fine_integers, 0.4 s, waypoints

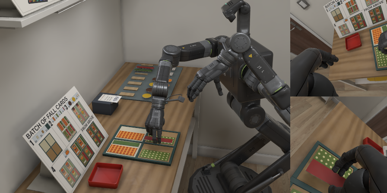R 502 246 867, 0 1 -100, 43 90 1, 23, tips 15 25 125, 24 63 125, 7 64 125, -10 43 56, -22 41 51. L 361 423 1167, 0 0 -100, -100 0 0, 96, tips 15 12 123, 21 -106 124, 4 -106 125, -13 -107 122, -28 -104 102. Base. Camera 742 1433 1725, -14 -87 -47, -99 17 -3
50218,24640,86660,-6860,-30647,-115,2342,1480,2488,12478,2381,6309,12526,687,6352,12497,-1001,4309,5561,-2177,4145,5074,36065,42314,116694,22203,-22196,8,9600,1506,1198,12309,2108,-10567,12423,399,-10621,12529,-1253,-10687,12155,-2814,-10439,10221,0,0,0

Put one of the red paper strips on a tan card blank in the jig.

50505,24516,84634,-6989,-30616,-96,846,1627,3844,12182,2310,5786,12403,645,5891,12311,-1014,4337,5543,-2135,4145,5071,36060,42290,116706,22207,-22201,9,9600,1506,1198,12309,2108,-10567,12423,399,-10621,12529,-1253,-10687,12155,-2814,-10438,10221,3,-5,1
